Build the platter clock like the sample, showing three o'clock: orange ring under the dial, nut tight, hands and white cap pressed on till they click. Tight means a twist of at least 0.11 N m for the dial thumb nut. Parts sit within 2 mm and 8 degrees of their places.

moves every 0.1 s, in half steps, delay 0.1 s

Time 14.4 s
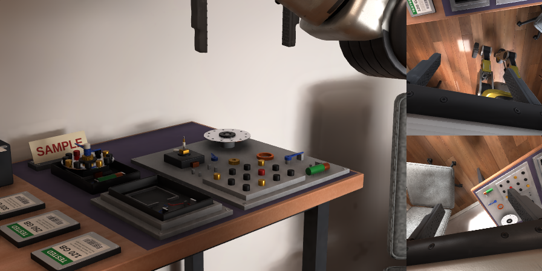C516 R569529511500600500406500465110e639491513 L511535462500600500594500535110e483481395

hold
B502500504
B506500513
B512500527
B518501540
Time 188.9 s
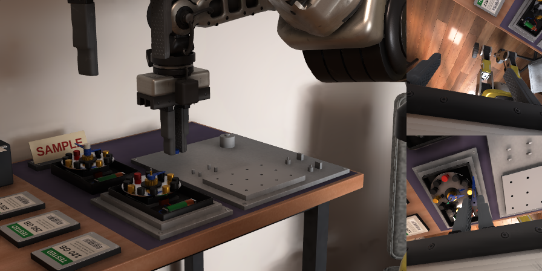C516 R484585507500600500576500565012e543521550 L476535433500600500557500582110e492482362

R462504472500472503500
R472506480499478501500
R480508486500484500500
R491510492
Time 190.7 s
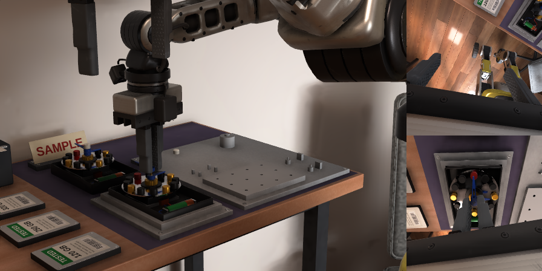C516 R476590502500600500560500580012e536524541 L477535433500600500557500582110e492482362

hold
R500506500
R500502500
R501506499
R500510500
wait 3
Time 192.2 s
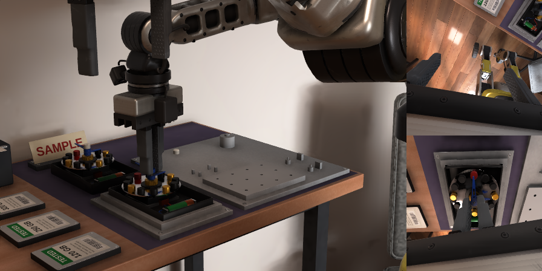C516 R476590501500600500560500580012e536525541 L476535433500600500557500582110e492482362

hold
R496500501
hold
R499500499
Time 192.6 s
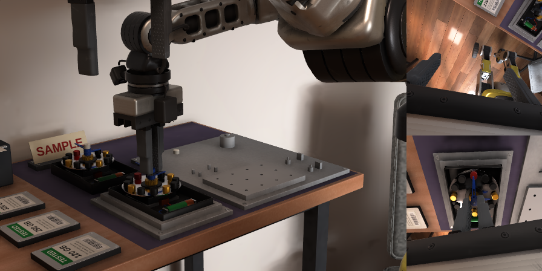C516 R476590502500600500561500579012e536525540 L476535433500600500557500582110e492482362

hold
R500500497
hold
R501500499
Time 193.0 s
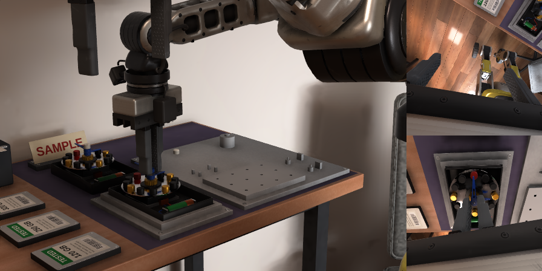C516 R476590501500600500561500579012e535525540 L476535433500600500557500582110e492482362

hold
hold
hold
R499504501
R499506501
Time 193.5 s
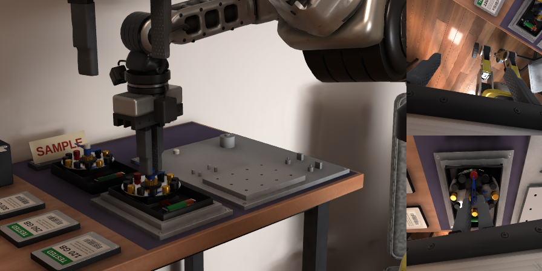C516 R476590501500600500561500579012e535525540 L476535433500600500557500582110e492482362

hold
hold
hold
R500508500
R500516500
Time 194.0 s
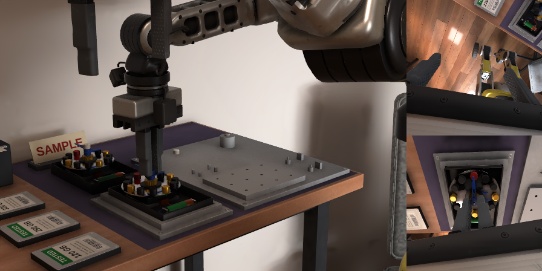C516 R476591501500600500561500579012e535525540 L476535433500600500557500582110e492482362

R500520500
R500526500
hold
hold
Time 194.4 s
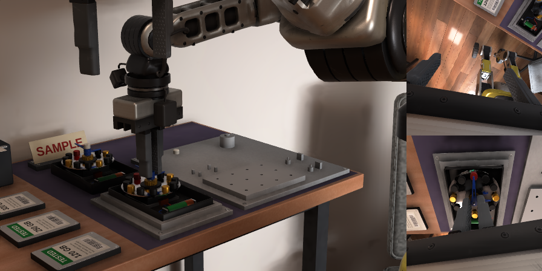C516 R476592501500600500561500579012e535525540 L477535433500600500557500582110e492482362

hold
R500516500
R500512500
R500506500
R500500500
R500498500
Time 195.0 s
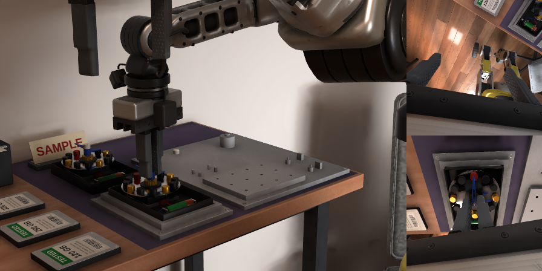C516 R476592501500600500561500579012e535526540 L477535433500600500557500582110e492482362

R500496500
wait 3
R500500500
R500502500
R500504500
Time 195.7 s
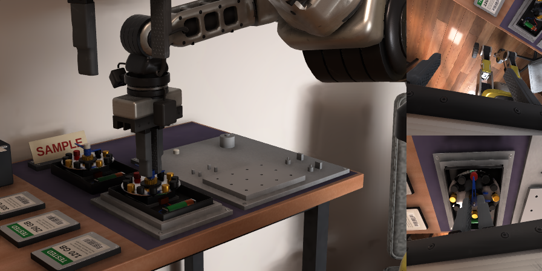C516 R476592501500600500561500579012e535525540 L476535433500600500557500582110e492482362

R500504500500500500510
R500502500500500500507
hold
hold
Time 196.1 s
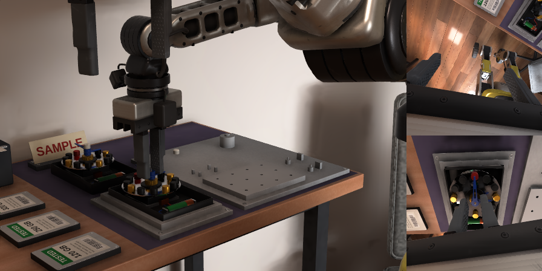C516 R476592501500600500561500579021e535526540 L476535433500600500557500582110e492482362

hold
hold
R500492500
R501482504
R503464524
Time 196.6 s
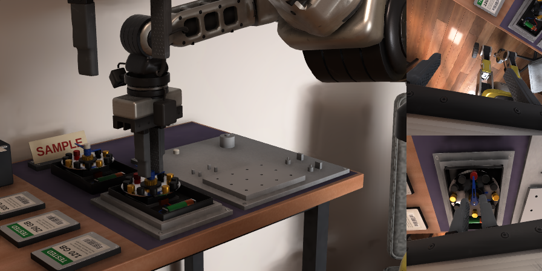C516 R476591501500600500561500579019e535525540 L476535433500600500557500582110e492482362

R505456551500500500503
R508466576
R511486591500502500500
R512500599
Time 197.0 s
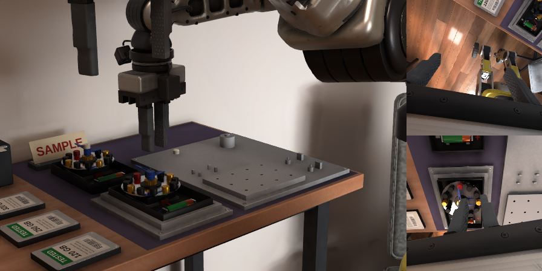C516 R477584514500600500561500579022e540521546 L476535433500600500557500582110e492482362

R512508601
R514516600
R512520599500502500500
R512524599
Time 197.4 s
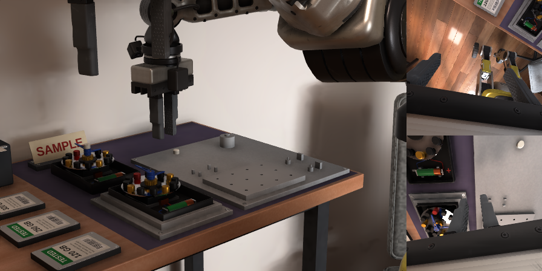C516 R480586536500600500562500579022e548522555 L476535433500600500557500582110e492482362

R511526597
R511532589
R509534580
R508536560500502500500
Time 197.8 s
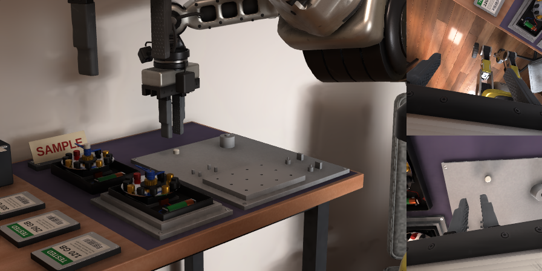C516 R482592556500600500562500578022e553526559 L476535433500600500557500582110e492482362

R505530536
R502522514
R498512504
R499508499
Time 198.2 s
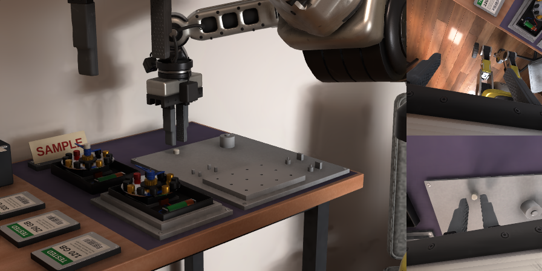C516 R483598563500600500563500578022e554529559 L476535433500600500557500582110e492482362

R500506500
hold
hold
hold
R500506500
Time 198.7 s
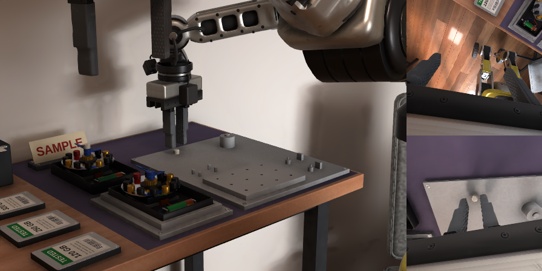C516 R483599563500600500563500578022e554530559 L476535433500600500557500582110e492482362

R501514501
R501518501e497500497
R499514501
R499508501
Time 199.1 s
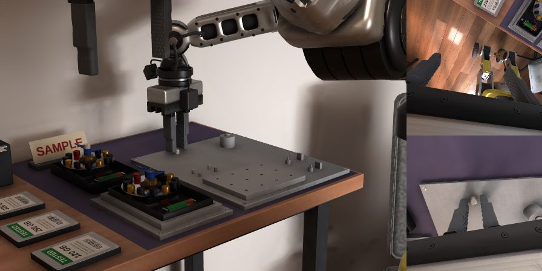C516 R483601563500600500563500578022e554530559 L476535433500600500557500582110e492482362

R501506501
hold
hold
R500500500500500500478
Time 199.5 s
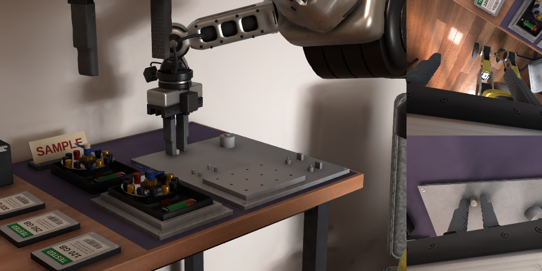C516 R483602563500600500563500578022e553531558 L476535433500600500557500582110e492481362

hold
hold
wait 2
R499496499
R499488496
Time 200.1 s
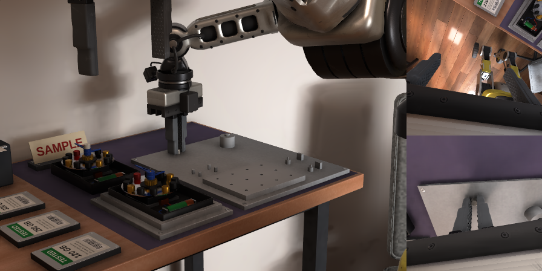C516 R483602563500600500563500578011e553531558 L476535433500600500557500582110e492481362

R497470479
R496456456
R492452427
R489458409
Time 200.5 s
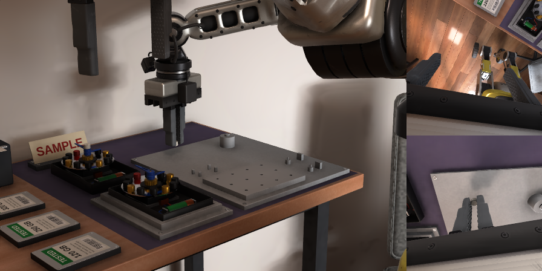C516 R482594554500600500563500578011e553526559 L476535433500600500557500582110e492481362

R488466399
R487472397
R487478397
R487480397
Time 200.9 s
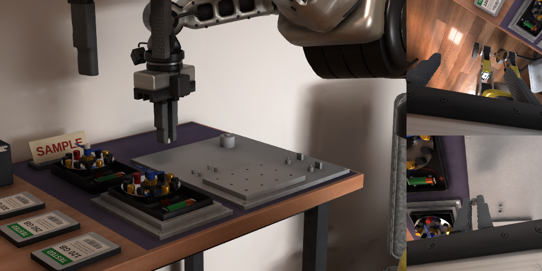C516 R480588535500600500563500578011e549523556 L476535433500600500557500582110e492481362

R487484397
R489488400
R490492410
R491498423
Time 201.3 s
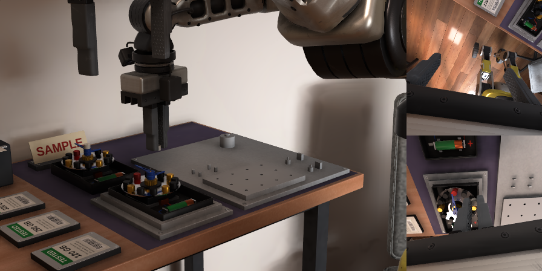C516 R477585513500600500563500578011e541522548 L476535433500600500557500582110e492481362

R492504443
R495510461
R497512481
R499510493
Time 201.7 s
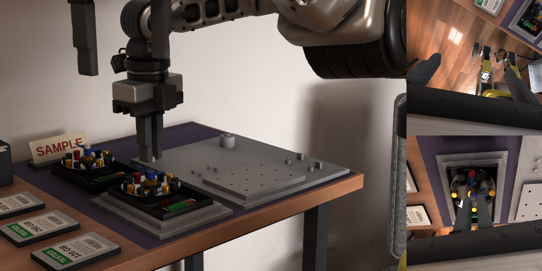C516 R476586502500600500563500578011e536522541 L476535433500600500557500582110e492481362

R500508500
hold
hold
R500502500
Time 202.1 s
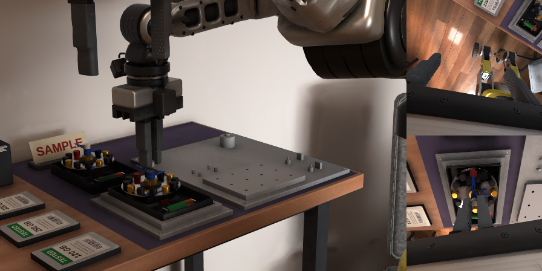C516 R476587501500600500563500578011e536523541 L476535433500600500557500582110e492481362

hold
R500500500
hold
R499502501
R499506501
R500508500
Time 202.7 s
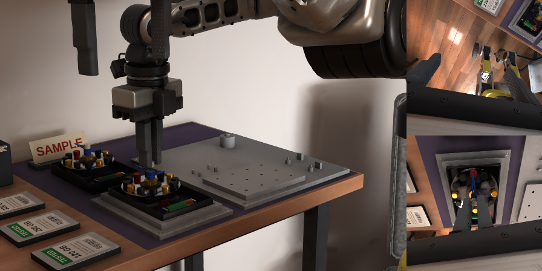C516 R476588501500600500563500578011e536523541 L476535433500600500557500582110e492481362

R500508500
hold
R500502500
hold
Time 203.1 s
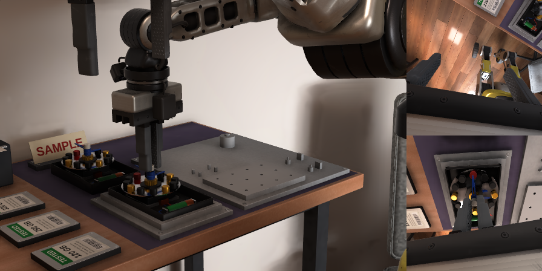C516 R476589502500600500563500578011e536524540 L476535433500600500557500582110e492481362

hold
R500508500
R500516500
R500520500
R500524500
R500524500
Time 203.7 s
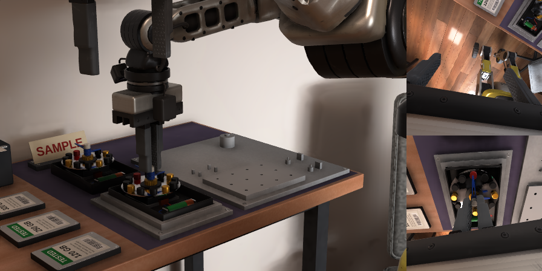C516 R476590501500600500563500578011e536524540 L477535433500600500557500582110e492481362

hold
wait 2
R500516500
R500510500
R500506500
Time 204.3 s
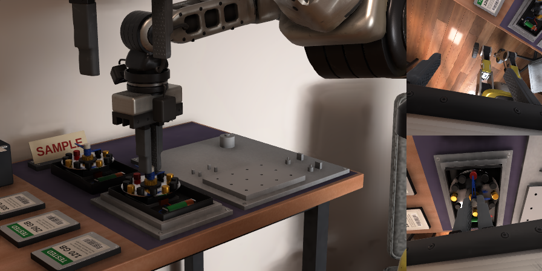C516 R476590502500600500563500578011e535525540 L477535433500600500557500582110e492481362

R500500500
R500498500
R500496500
hold
hold
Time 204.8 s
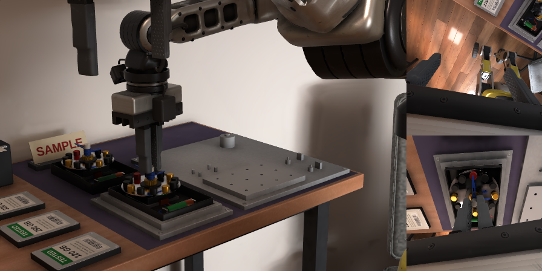C516 R476590502500600500563500578011e536524540 L476535433500600500557500582110e492481362

hold
R500500500
R500502500
R500504500
R500502500500498500510
R500502500500498500507
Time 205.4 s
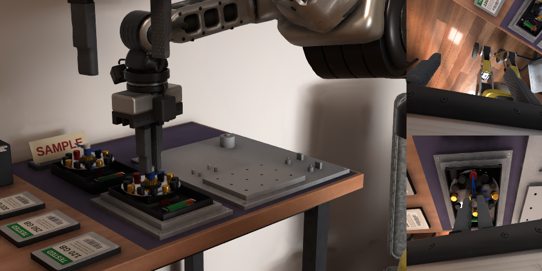C516 R476590502500600500563500578011e536524540 L476535433500600500557500582110e492481362

hold
hold
hold
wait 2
R500482500
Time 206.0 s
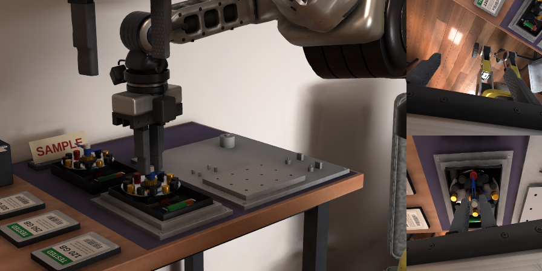C516 R476590502500600500562500578018e536525540 L476535433500600500557500582110e492481362

R500460500
R501438501
R501426501500500500540
R501428501500500500540
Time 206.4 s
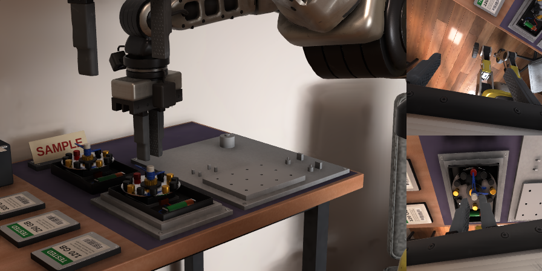C516 R476583502500600500562500578018e536521541 L476535433500600500557500582110e492481362

R503438503500500500540
R501452501500500500540
R501466501501500499540
R500482500500500500518
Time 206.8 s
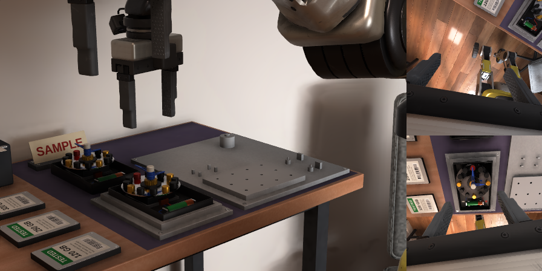C516 R476569502500600500562501578092e537514542 L476535433500600500557500582110e492481362

R500494500500500500500
hold
hold
hold
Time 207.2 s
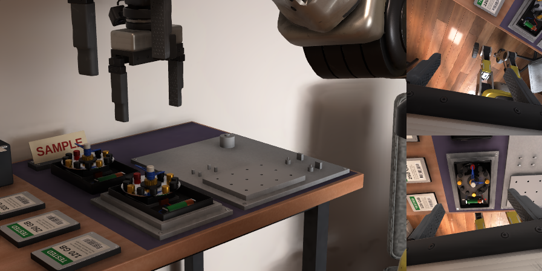C516 R476567502500600500562500578110e537512541 L476535433500600500557500582110e492481362

hold
hold
hold
hold
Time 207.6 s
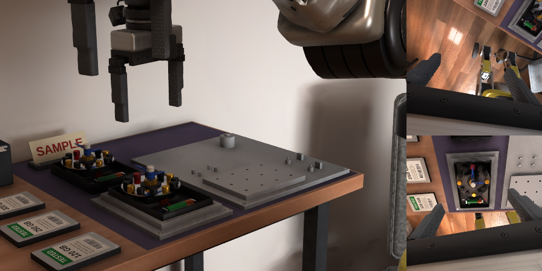C516 R476567502500600500562500578110e537512541 L476535433500600500557500582110e492481362

hold
hold
hold
hold
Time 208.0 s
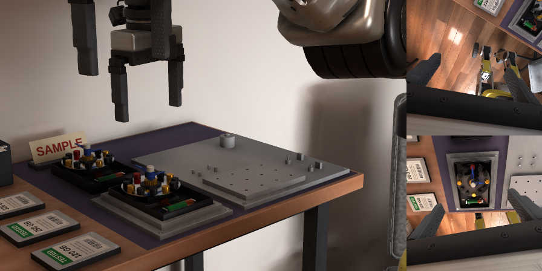C516 R476567502500600500562500578110e537512541 L476535433500600500557500582110e492481362

done
